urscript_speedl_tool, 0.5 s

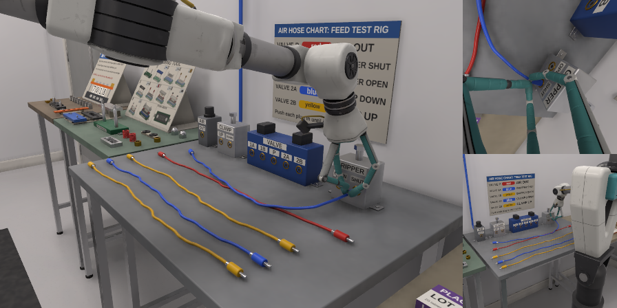R 271 330 766, 30 93 23, 73 -38 57, 39, tips 0 -27 168, 8 -24 189, -7 -24 189. Base. Camera 1227, 0 31 95, 100 1 0

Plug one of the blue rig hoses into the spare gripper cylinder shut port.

speedl(in_tool([-0.002, -0.038, -0.010, 0.00, 0.00, 0.00]), a=5)
rq_move(224)
set_thumb([0.000, 0.000, 0.000])
set_index([0.000, 0.000, 0.000])
set_middle([0.000, 0.000, 0.000])
set_base([0.001, -0.001, 0.003])
